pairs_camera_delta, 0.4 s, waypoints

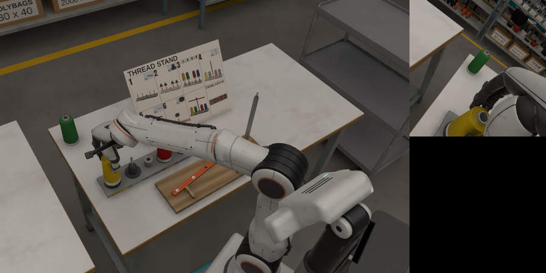R -310 80 1236, -7 69 72, -57 -62 53, 41, tips 21 33 176, 34 96 178, 8 96 178, -14 60 80, -31 60 72. Base. Camera 1890, 8 -67 -74

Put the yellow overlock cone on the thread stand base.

position x=-1 y=+11 z=+12 rotation rx=+0.1 ry=+0.0 rz=+0.0 grip=-15 thumb thumb_x=+1 thumb_y=+17 thumb_z=-4 index index_x=-1 index_y=-9 index_z=-2 middle middle_x=+0 middle_y=-9 middle_z=-3 ring ring_x=+0 ring_y=+0 ring_z=+0 little little_x=+1 little_y=+0 little_z=+0 | base forward=+0 left=+0 turn_left=+0.0
